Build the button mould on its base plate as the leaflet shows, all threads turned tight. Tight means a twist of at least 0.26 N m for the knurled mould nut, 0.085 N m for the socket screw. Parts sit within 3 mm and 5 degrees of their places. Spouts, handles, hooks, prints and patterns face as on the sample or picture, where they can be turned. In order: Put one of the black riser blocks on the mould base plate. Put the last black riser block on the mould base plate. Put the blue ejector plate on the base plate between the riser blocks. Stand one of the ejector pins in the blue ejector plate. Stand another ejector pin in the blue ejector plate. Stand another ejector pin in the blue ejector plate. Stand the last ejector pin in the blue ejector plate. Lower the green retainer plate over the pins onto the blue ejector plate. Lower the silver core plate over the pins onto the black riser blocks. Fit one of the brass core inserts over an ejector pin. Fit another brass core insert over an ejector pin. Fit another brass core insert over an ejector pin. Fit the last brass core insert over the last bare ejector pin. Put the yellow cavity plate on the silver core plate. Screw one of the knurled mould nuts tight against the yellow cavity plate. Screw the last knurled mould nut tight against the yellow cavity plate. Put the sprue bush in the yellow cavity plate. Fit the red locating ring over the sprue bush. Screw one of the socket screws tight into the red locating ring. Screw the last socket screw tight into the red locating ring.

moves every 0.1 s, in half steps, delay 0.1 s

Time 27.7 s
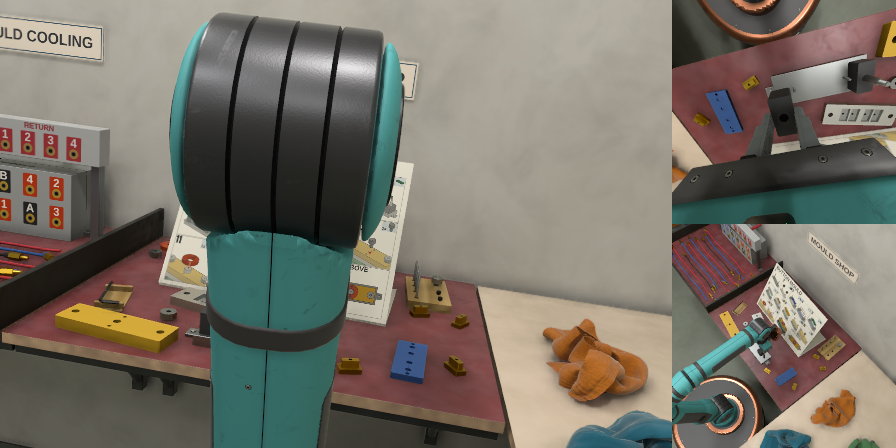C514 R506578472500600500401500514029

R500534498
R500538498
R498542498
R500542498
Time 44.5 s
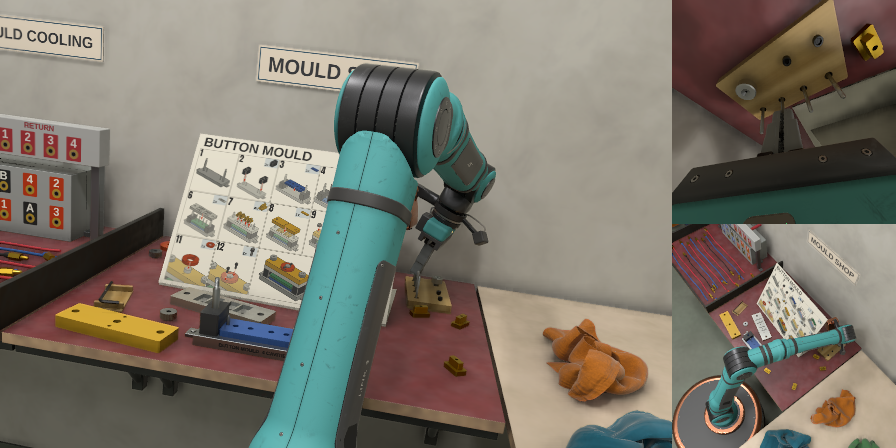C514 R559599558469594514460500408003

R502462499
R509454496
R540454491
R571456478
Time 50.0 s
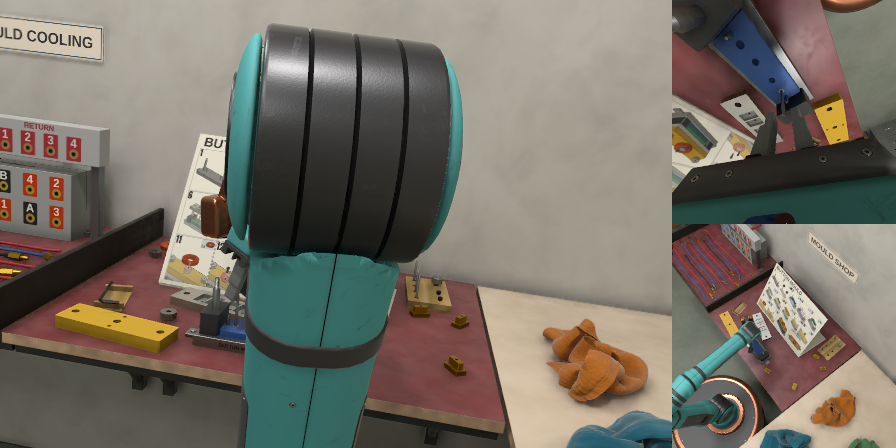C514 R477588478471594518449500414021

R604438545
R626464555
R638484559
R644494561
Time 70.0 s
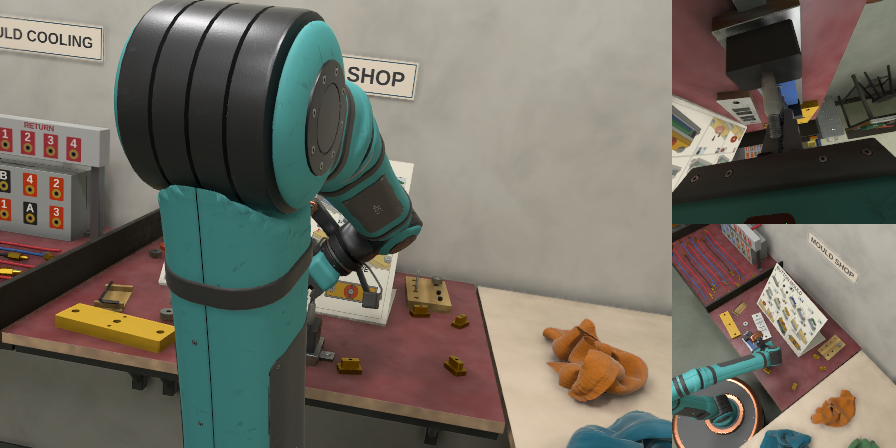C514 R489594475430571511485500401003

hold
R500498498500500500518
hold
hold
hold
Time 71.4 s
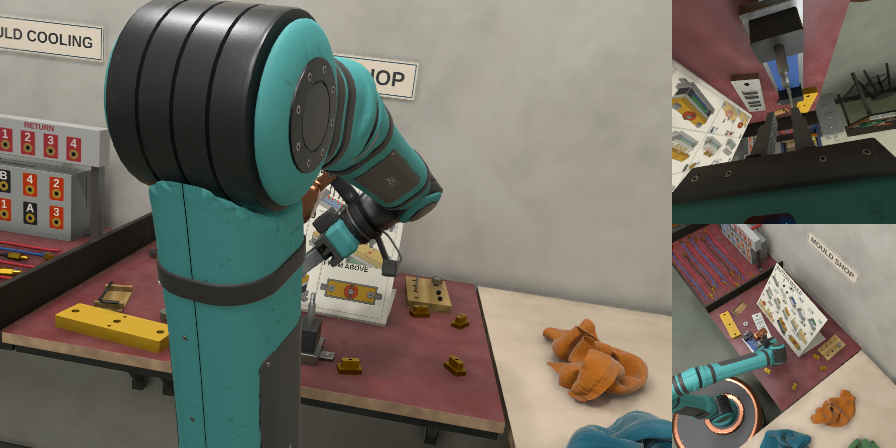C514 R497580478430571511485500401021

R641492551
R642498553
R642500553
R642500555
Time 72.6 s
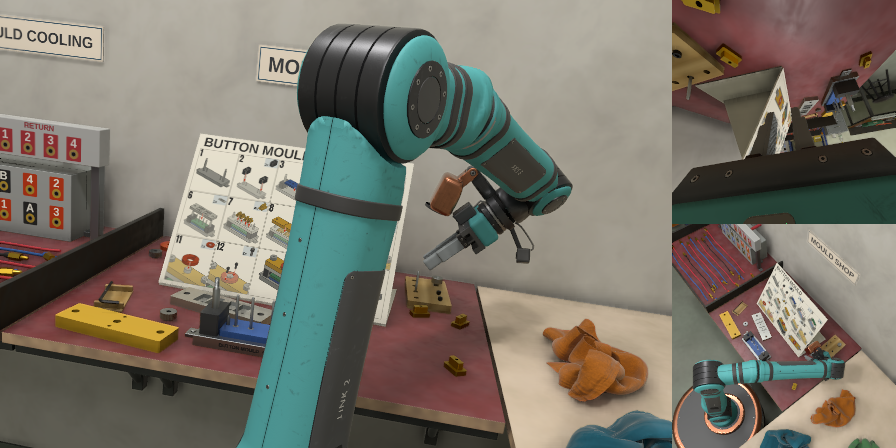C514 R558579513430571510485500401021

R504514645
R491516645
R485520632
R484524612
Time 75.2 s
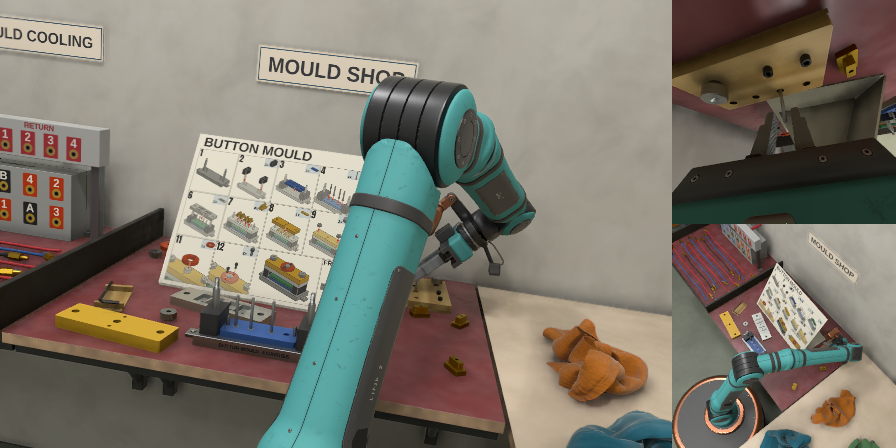C514 R557598549430571511485500401015

hold
hold
hold
hold
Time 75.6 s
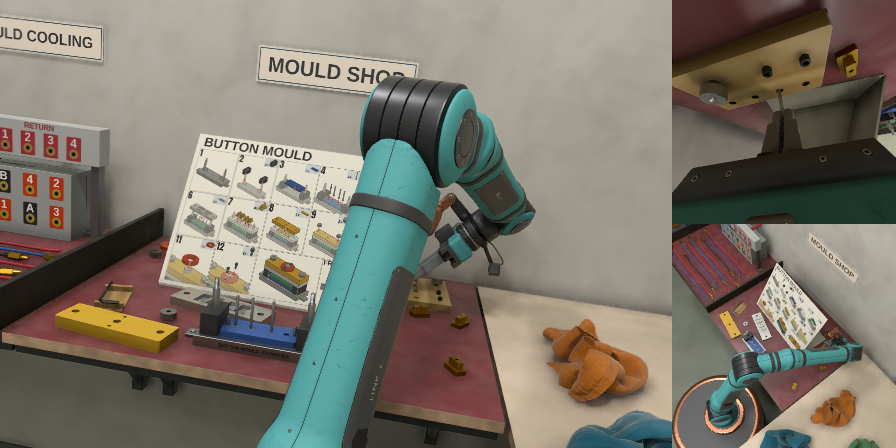C514 R557598549430571511485500401003

R500486500
R500476500
R500464500
R500454498
R500428498
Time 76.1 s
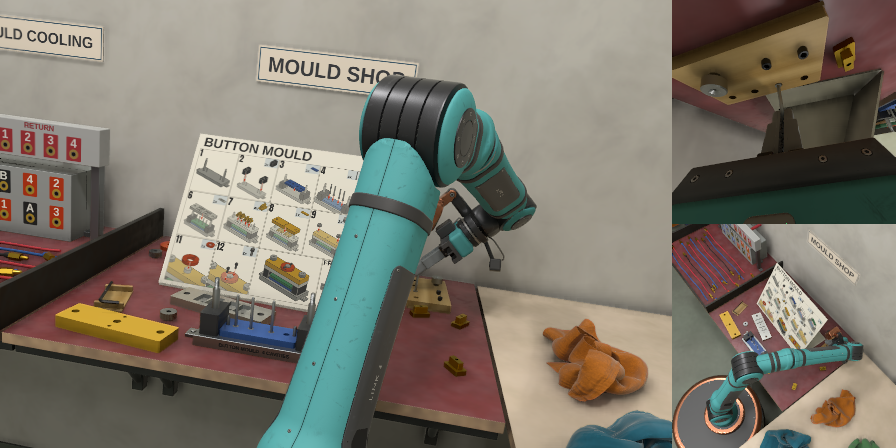C514 R557595549430571510485500401003

R499400496
R497374490500504500500
R495364479500512500500
R488374451500528500500
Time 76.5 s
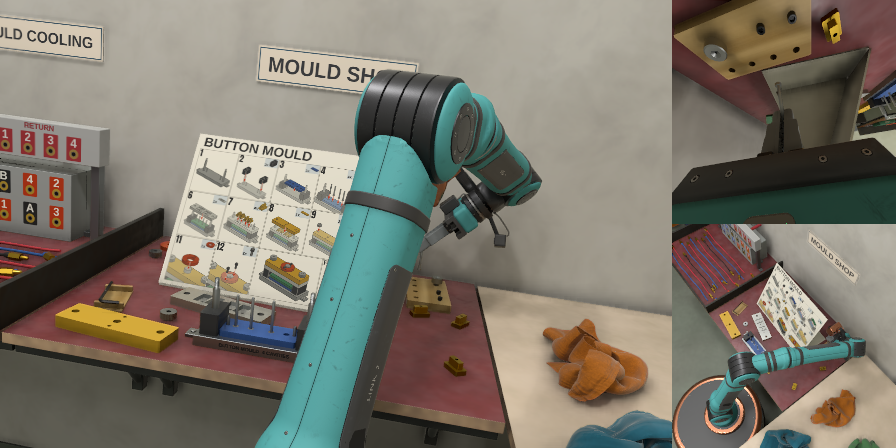C514 R557578549431571512483500401003

R485392421500544500500
R478426392500558500500
R473456377500568500500
R465482370500574500500
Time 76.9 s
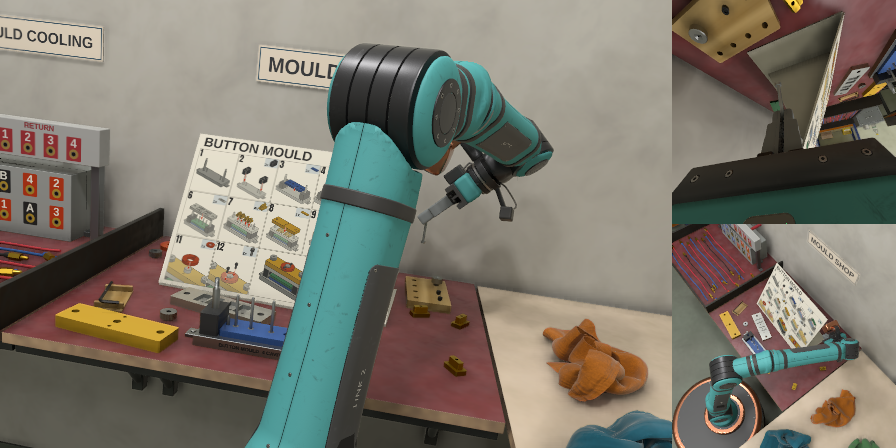C514 R554565538435571526463500407003

R457498368500576500500
R445508370501574497500
R435516374500572497500
R421522382500570497500
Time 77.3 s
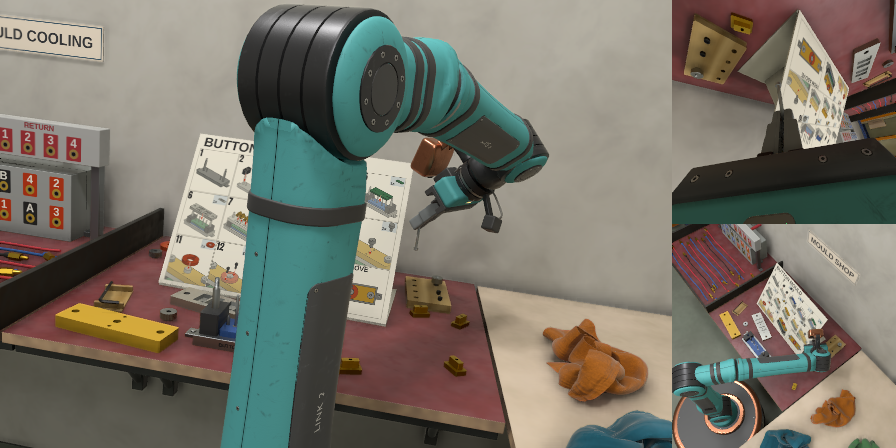C514 R548565518450571549430500429003

R412526389500566500500
R405528397500562500500
R398530403500558500500
R393532411500556500500
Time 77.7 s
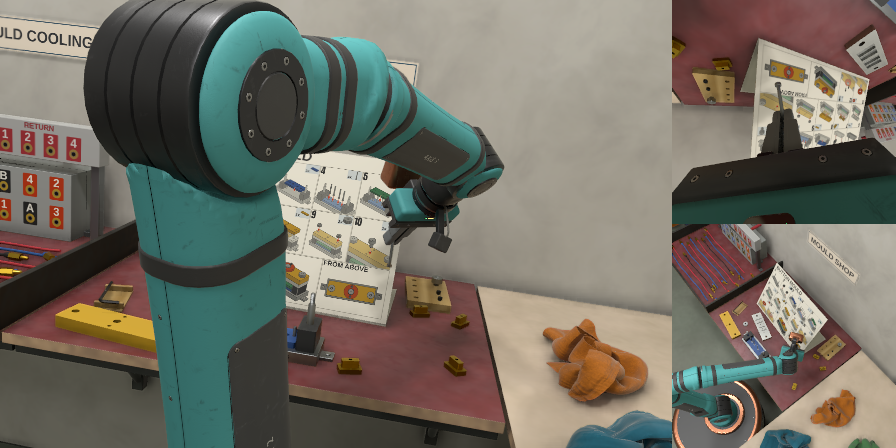C514 R534569501470571564409500457003

R392532417500552500500
R398530428500546500500
R405526434500540500500
R414526441500536500500
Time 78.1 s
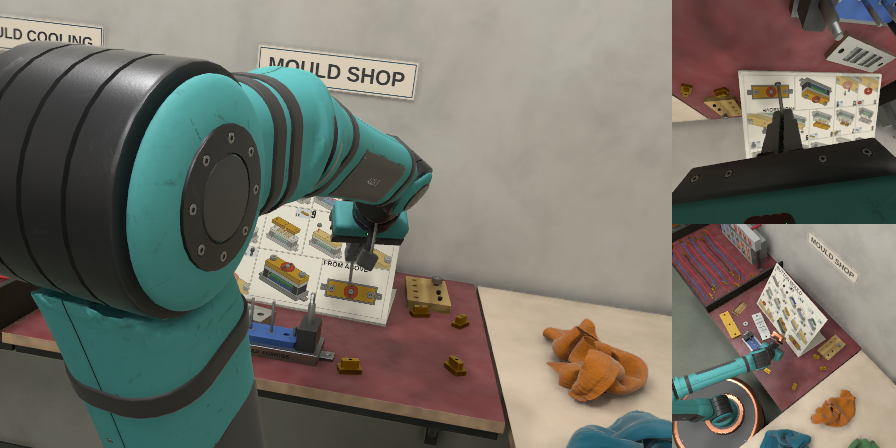C514 R518574489489572569401500484003

R421528447502534500500
R428530451502532500500
R432532455502530502500
R438542460500526502500
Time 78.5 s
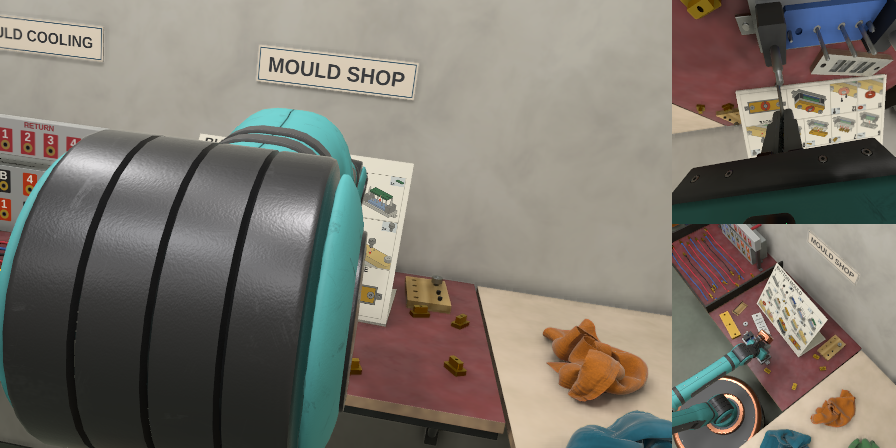C514 R506579481502571570400501502003

R445554464500522502500
R458558473500518500500
R474552485
R487536492
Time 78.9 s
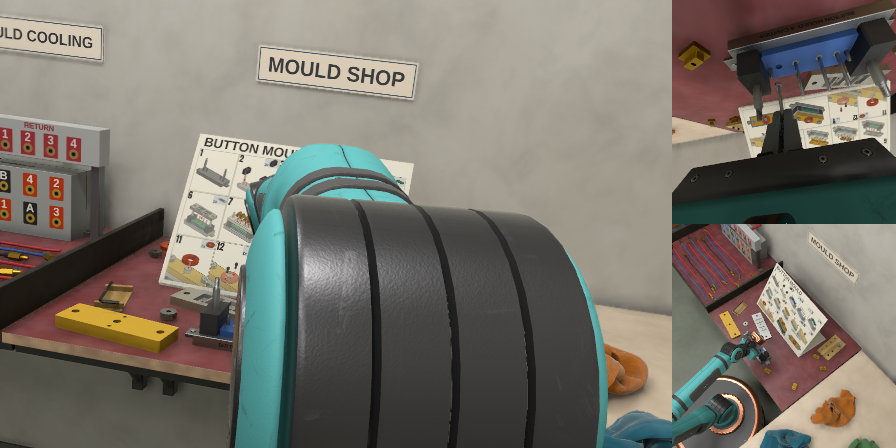C514 R498587475510571570401500513003

hold
R498508498
hold
hold
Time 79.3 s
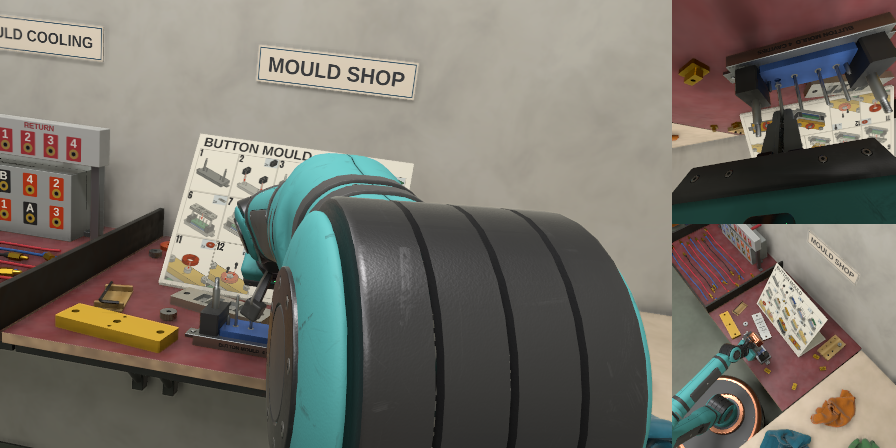C514 R497590475511571569401500515003

hold
hold
hold
R498500502
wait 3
R501502504
R501504508
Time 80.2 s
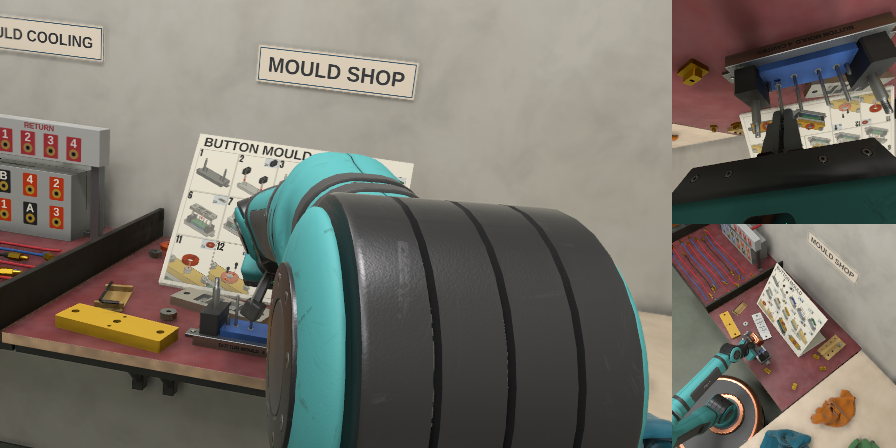C514 R497591475511571569401500515003

R501508508
R501510506
R500512502
R500512500
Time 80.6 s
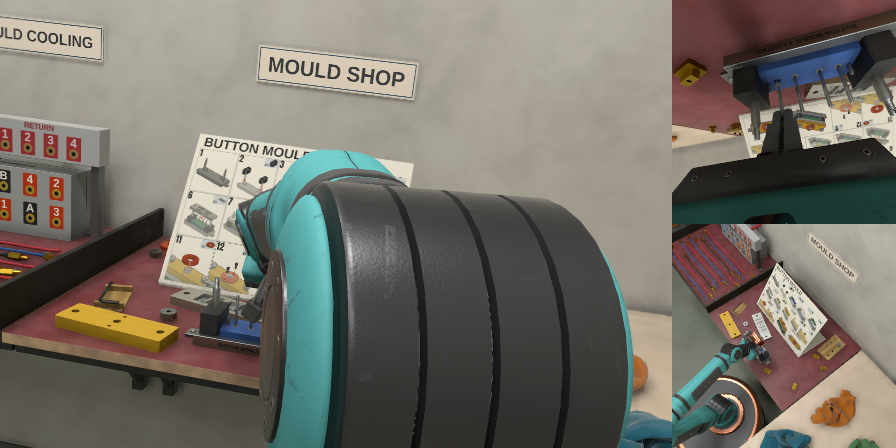C514 R498592476511571569401500515003

R500510500
hold
R498502500
hold
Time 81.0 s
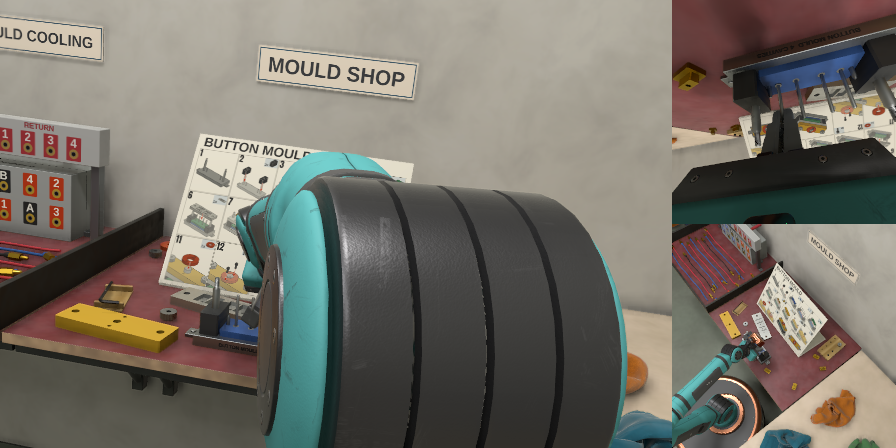C514 R498594476511571569401500515003

hold
hold
R500500500
R500502500
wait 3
R498500500500500500512
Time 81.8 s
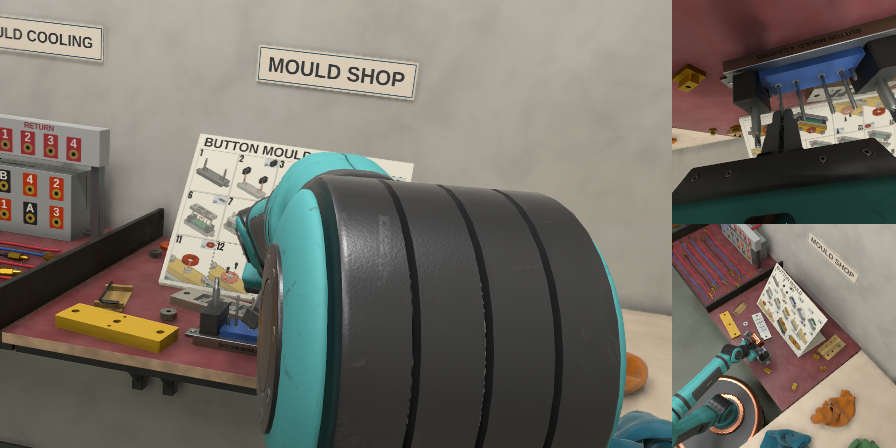C514 R498594476511571569401500515003

hold
R498500500
hold
R500490500
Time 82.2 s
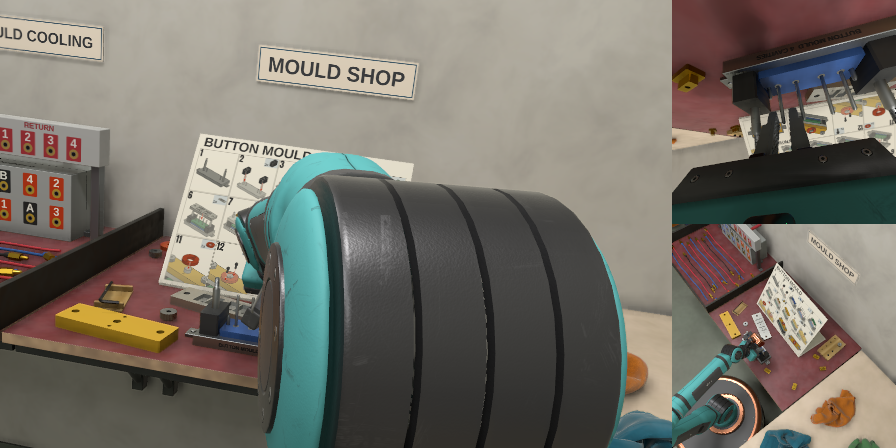C514 R498594476511571569401500515015

R500476500
R500454500498502500500
R500432500492506501500
R500418500481516505500
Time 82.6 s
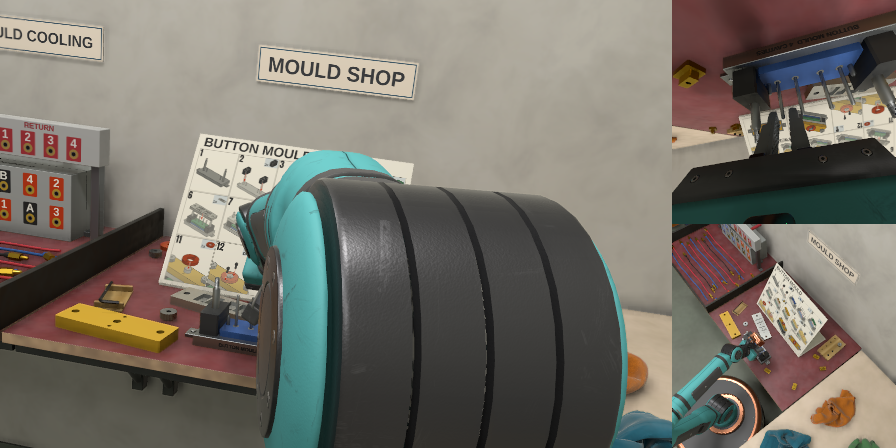C514 R498591476511571569401500515015

R502414498465528510500
R502424498457536512500
R500442498455538512500
R499466498463532510500
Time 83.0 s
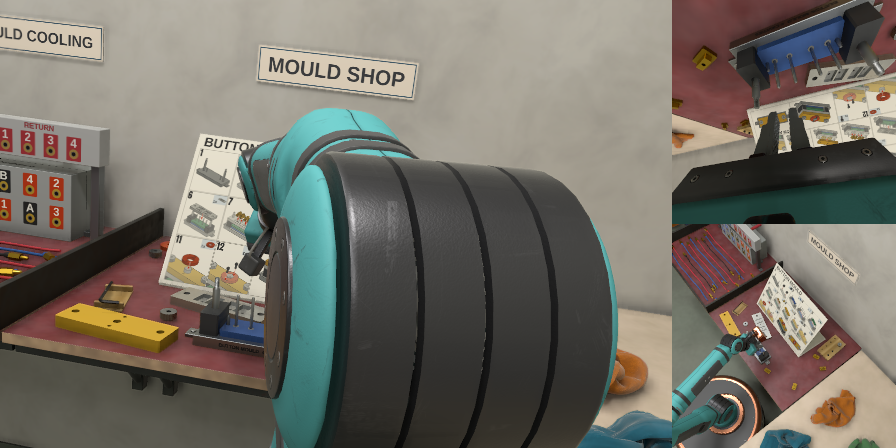C514 R498579476515580558403499526015

R499488498473522509500
R499502498
R499506498493506503500
hold
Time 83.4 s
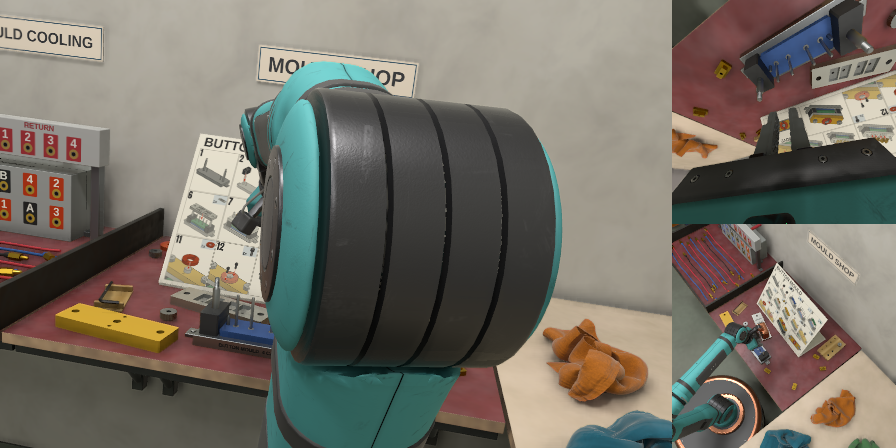C514 R498576476517589541408500539015

hold
hold
hold
B499502500
B498506500
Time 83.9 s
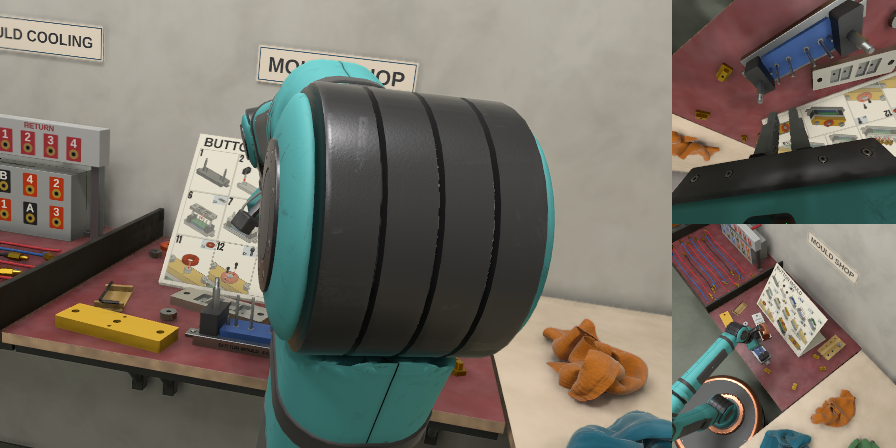C514 R498576476517590540409500541015

B495513500
B493521500
B490529500
B488536499
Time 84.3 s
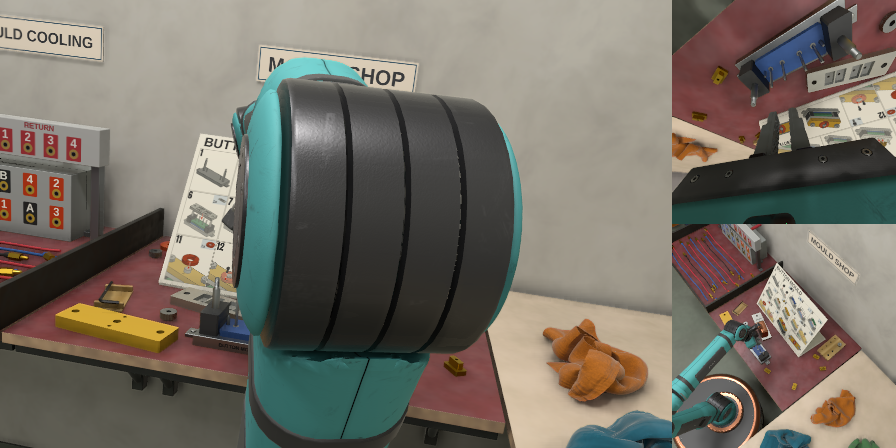C514 R492576477517590540409500540015

B485543499
B483548500
B481554500
B479558500
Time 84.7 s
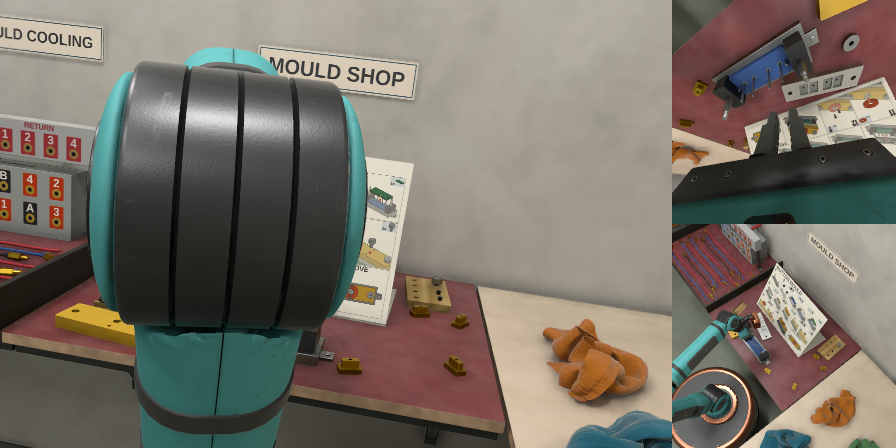C514 R473576479517590540409500541015

B478563499
B477566499
B476569499
B475571500
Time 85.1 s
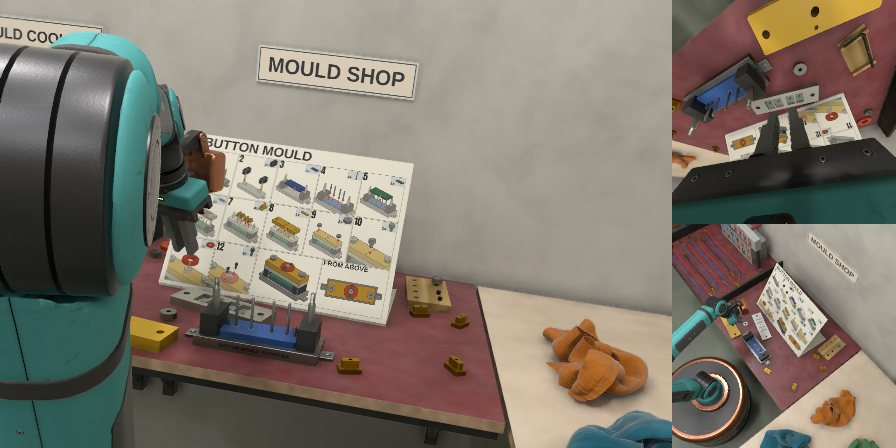C514 R450576483517590540409500541015

B474573500
B474573499
B475572499
B475571499
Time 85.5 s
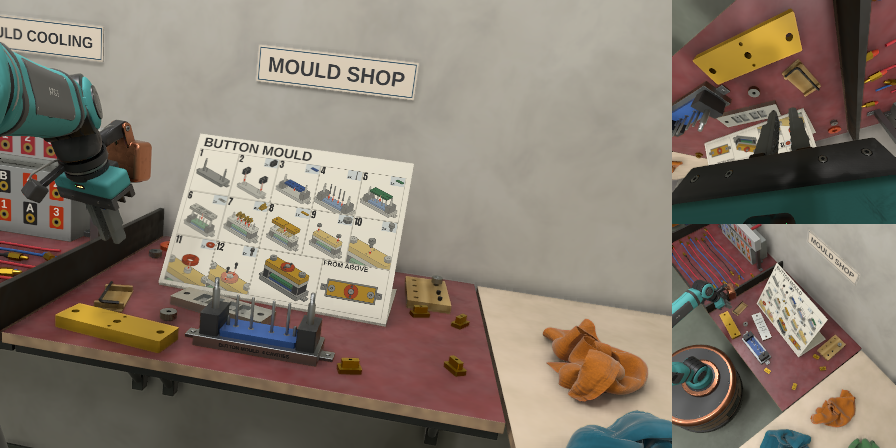C514 R419576487518590540409500541015

B476569500
B477566500
B478562500
B479558499
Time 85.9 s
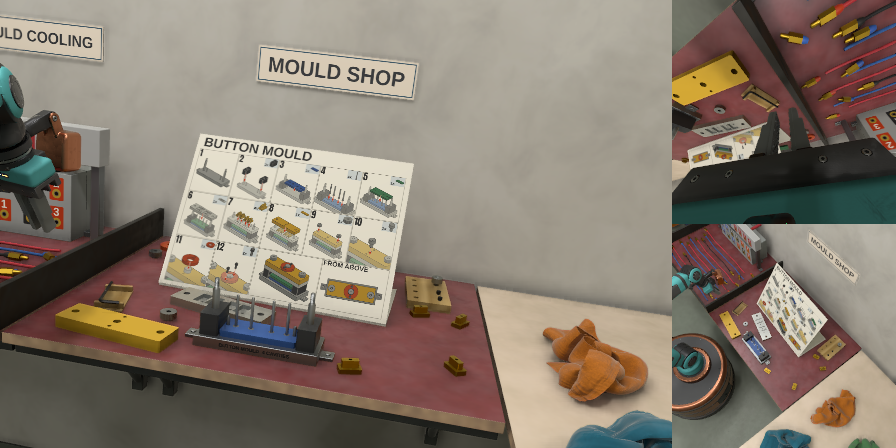C514 R390576492518590540409500541015

B481554499
B483548499
B486542500
B488535500
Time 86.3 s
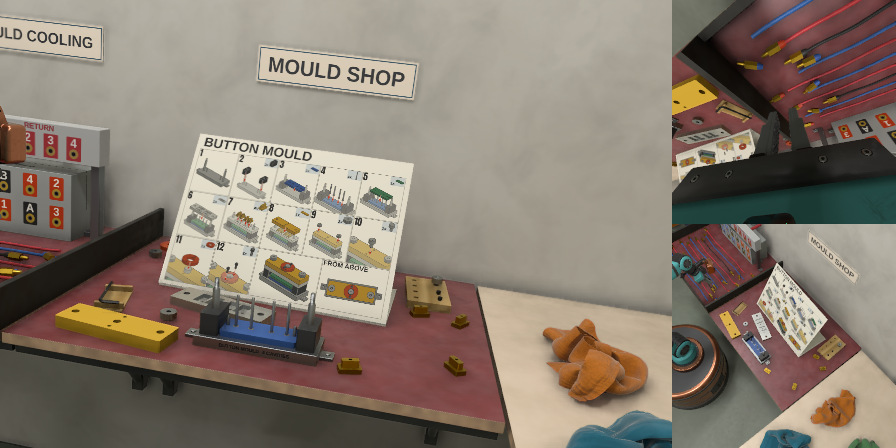C514 R364576496518590540409500541015

B490528500
B492521500
B495514500
hold
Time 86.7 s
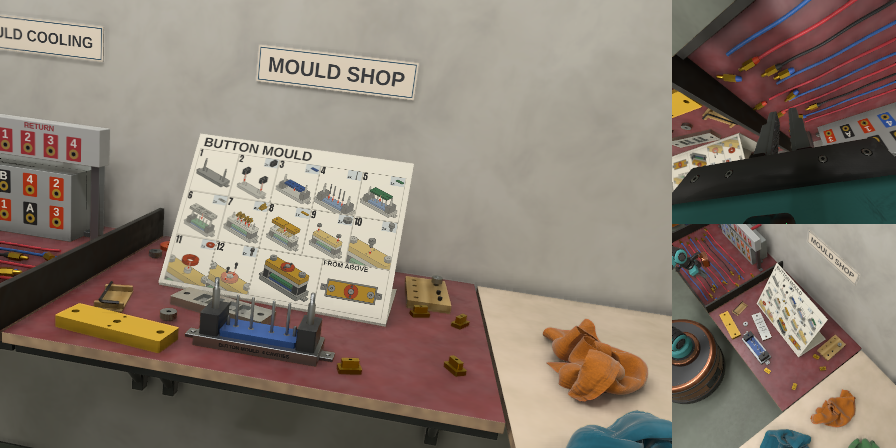C514 R354576497518590540409500541015

hold
hold
R515500513500502500540 B500500500
R532504532500506500540
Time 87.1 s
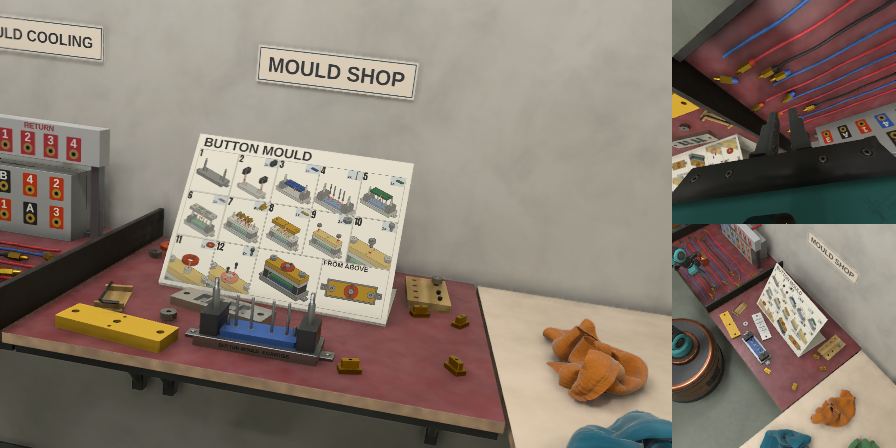C514 R352576498518590540409500541015

R560510559500510500540
R581514579500514500540
R597516595500516500528
R605516602500516500500
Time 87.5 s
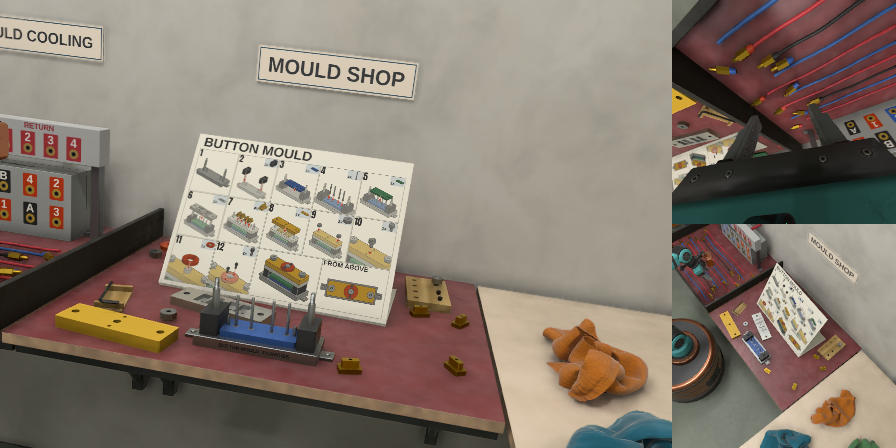C514 R359577504519590539411499545078

R608516606501516497500
R608516604501518497500
R608516606501518497500
R609516605502518499500
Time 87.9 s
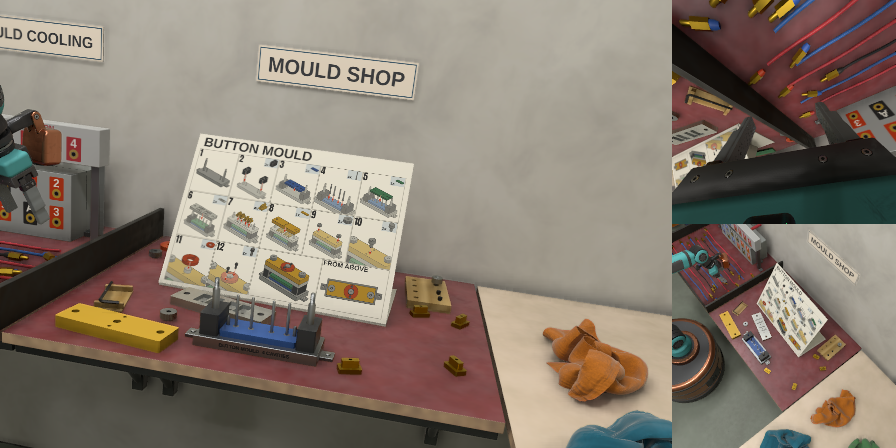C514 R377581522523590536415500553085

R609516606502518499500
R610516604502518499500
R610518606499518498500
R610518605499518498500
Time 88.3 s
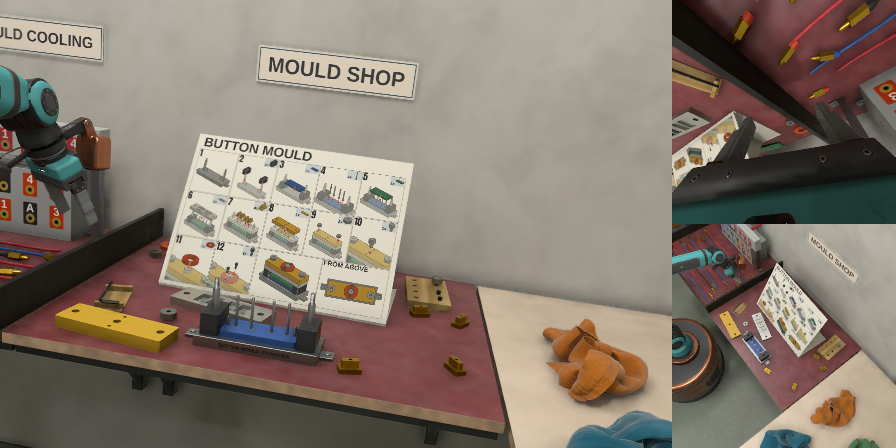C514 R391583537525590535420499560085

R607518606502518499500
R605520608503520497500
R602522610503524497500
R597526612503526497500
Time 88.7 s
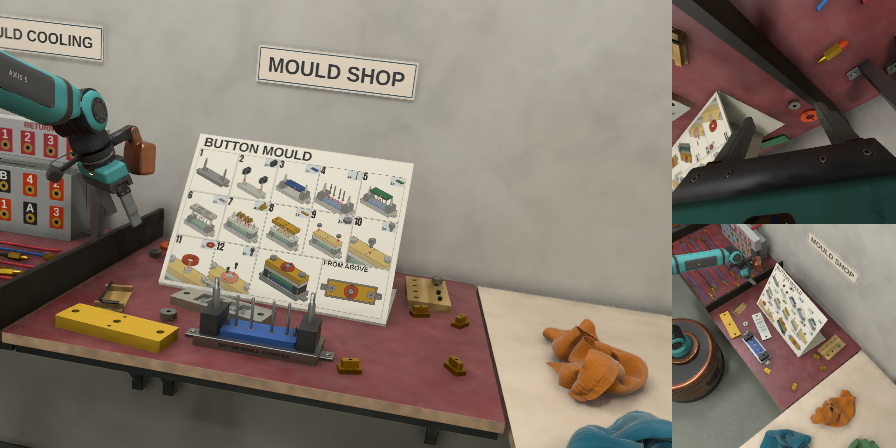C514 R408586553529590532426500568085

R591530613504530496500
R585532611506532494500
R582534604505536491500
R581536594506538489500
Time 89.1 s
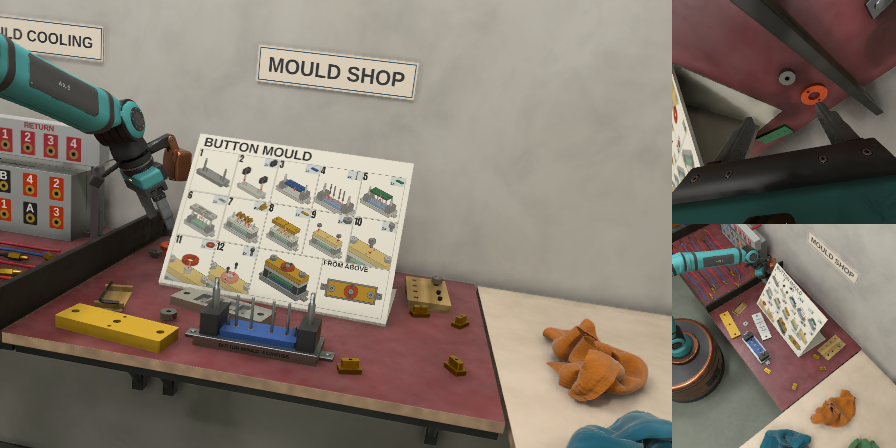C514 R422591570534590528437500578085

R588536579508542489500
R597534564509544487500
R606532545509544484500
R609530528508542484500
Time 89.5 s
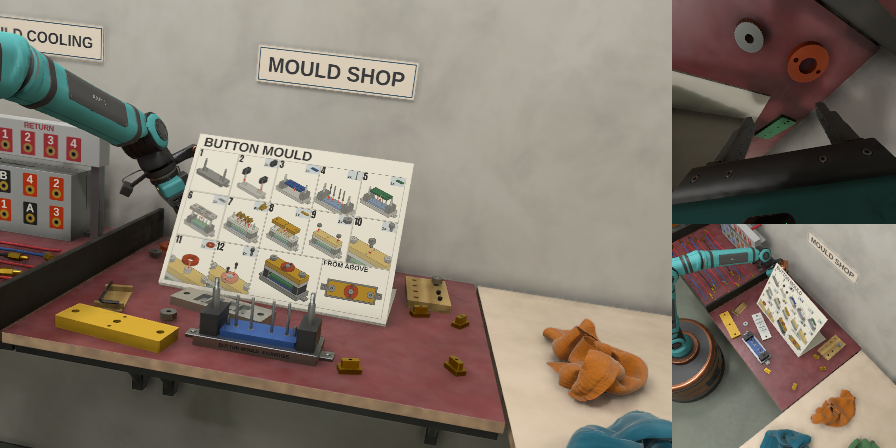C514 R436597584544587523455500589085

R607526513509540484500
R602522505508536484500
R596518502507534483500
R588518502504532484500
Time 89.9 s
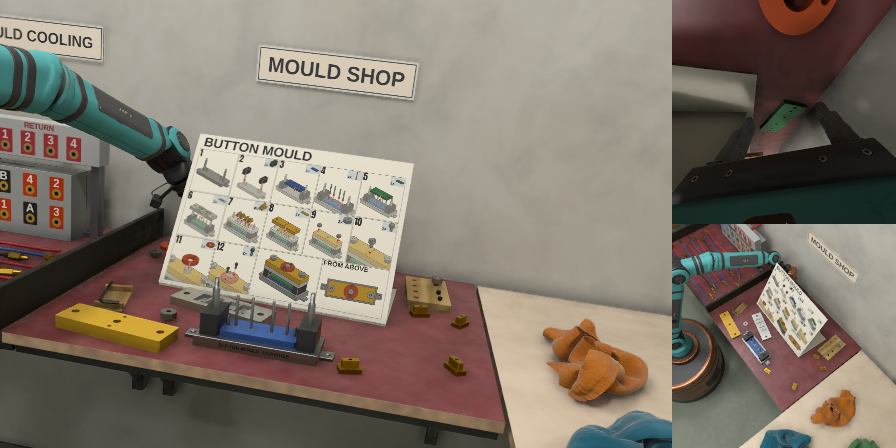C514 R452601588555582515476498597085

R573514501503526486500
R555510499502520490500
R534504498
hold
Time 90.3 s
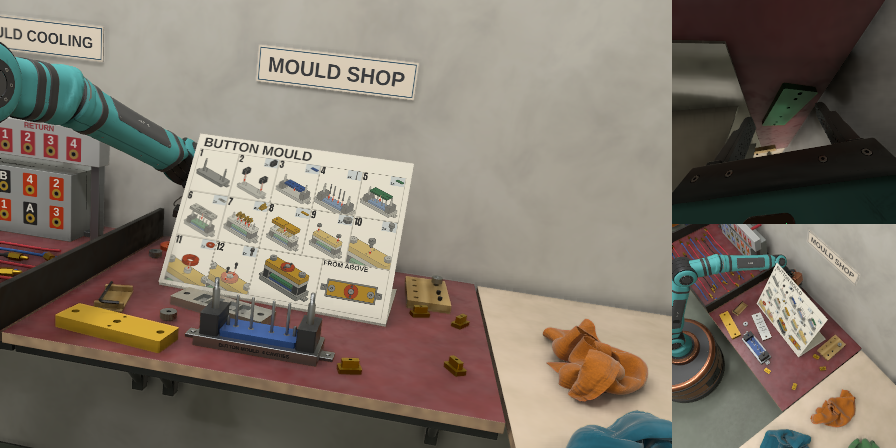C514 R464604588563578508490498599085

hold
hold
hold
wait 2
R498496498
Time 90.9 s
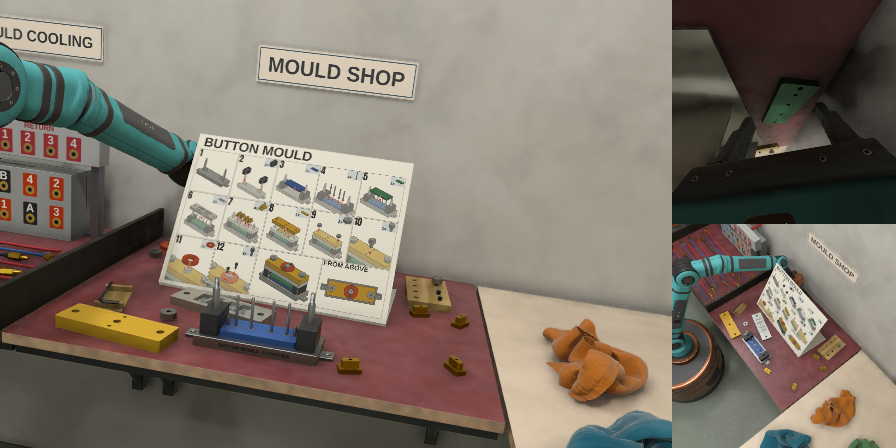C514 R466604588564577507493498600085

R498496496
hold
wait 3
R508500501
R516506503
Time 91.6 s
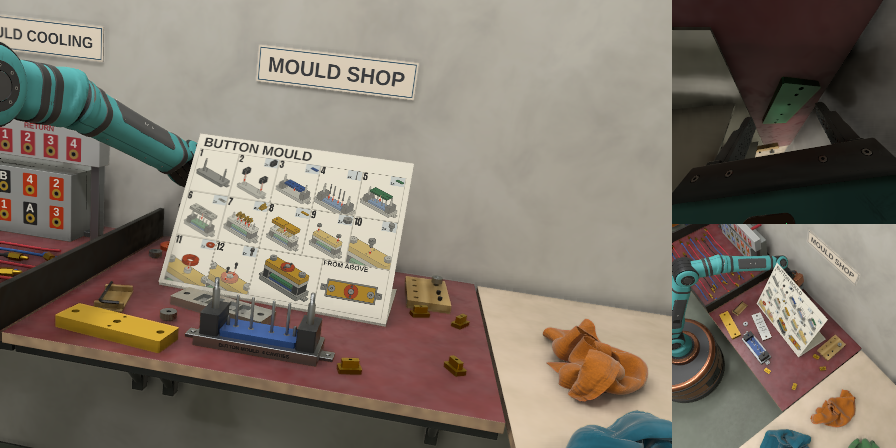C514 R466604588564577507492498600085

R520512505
R516518505
R510518503
R504516500
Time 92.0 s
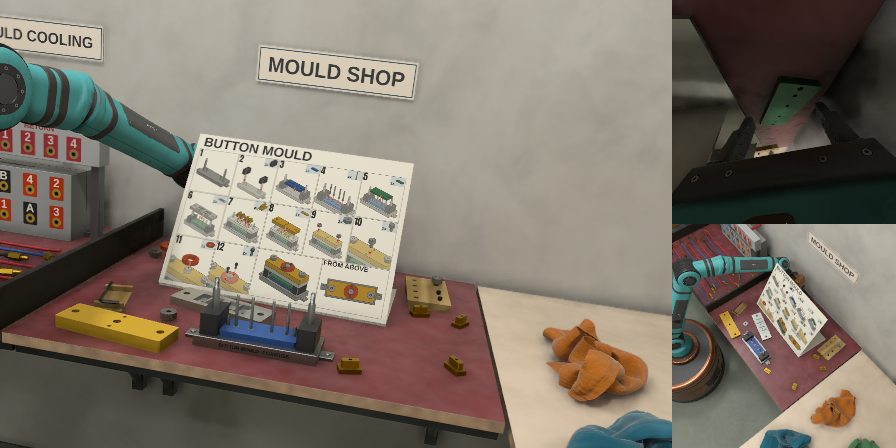C514 R469606589564577507493498600085

R502510500500502498500
hold
hold
hold
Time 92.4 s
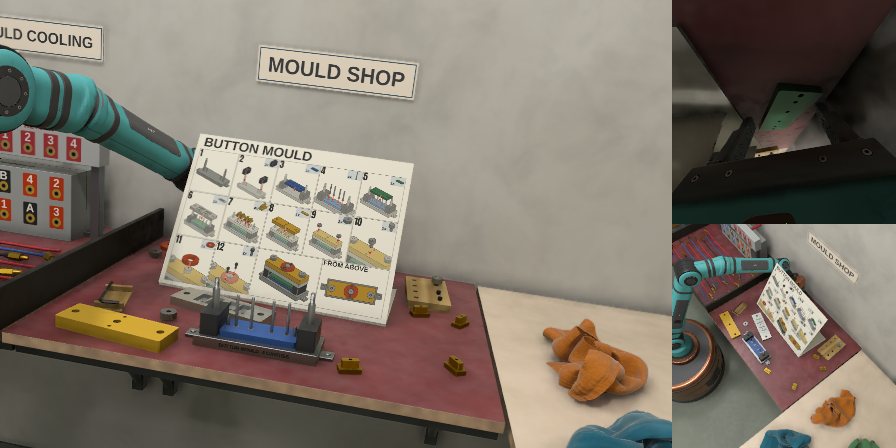C514 R469609589564576506493498600085

hold
R498498498502500500497
hold
R500498498500500500497
hold
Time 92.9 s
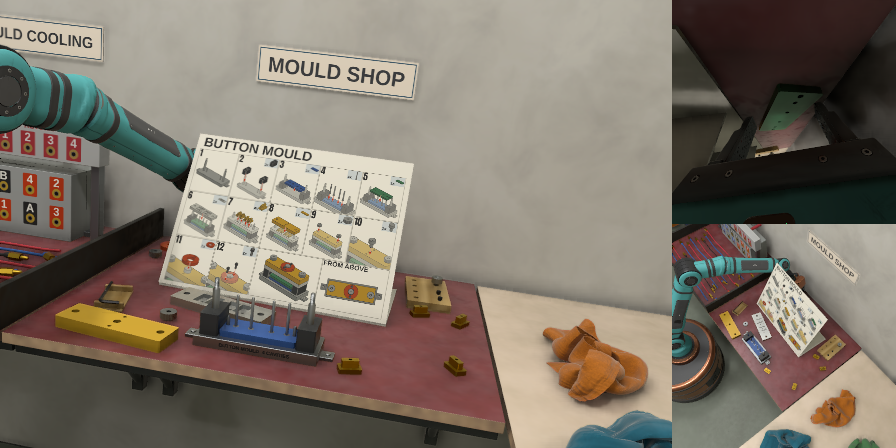C514 R469609589564576506493497600082

R500498498500500500497
hold
R498496498500500500497
hold
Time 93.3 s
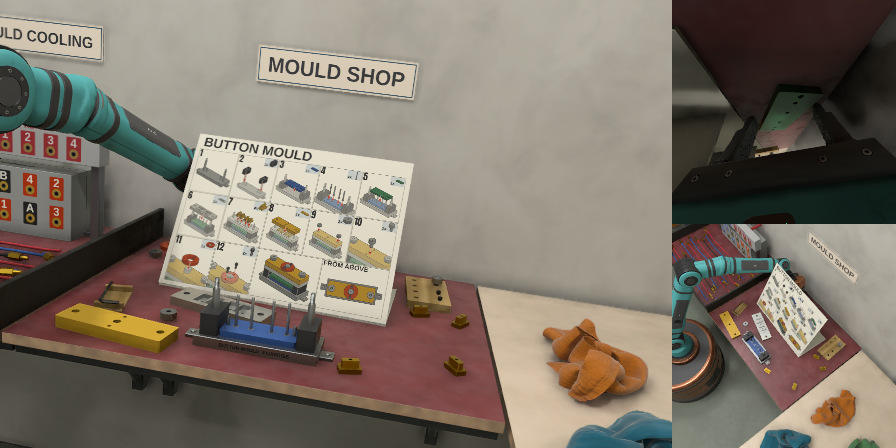C514 R469609589564576506493497600076

R500498498500500500497
hold
R500498498500500500497
hold
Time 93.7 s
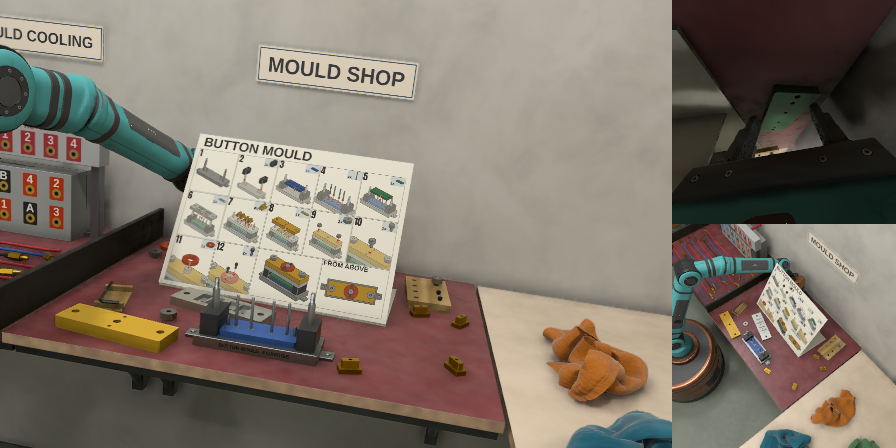C514 R469609589564576506493498600070

R500496498500500500497
hold
R500496498500500500497
hold
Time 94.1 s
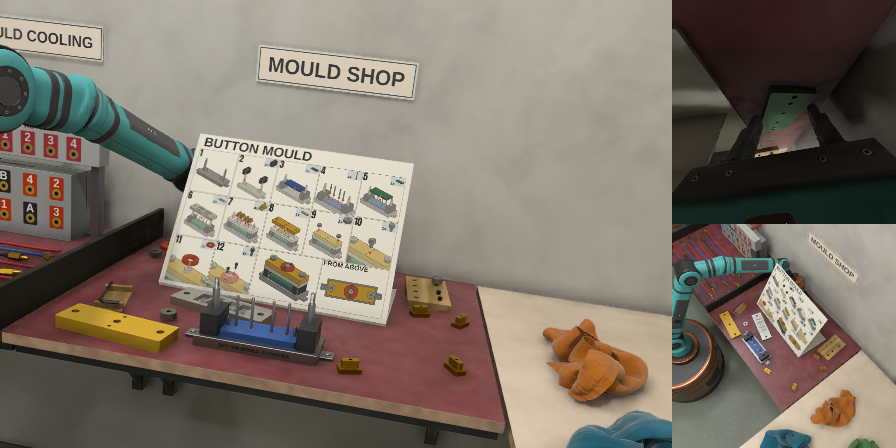C514 R469609589564576506493498600064

R500498500500500500497
hold
R500498498500500500497
R498498498
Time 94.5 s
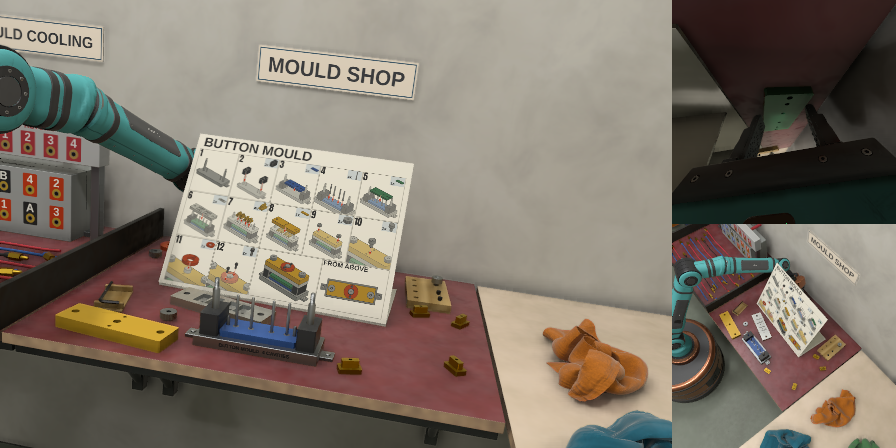C514 R469608589564576506493498600055

R498498498502500500497
hold
R500498498500500500497
hold
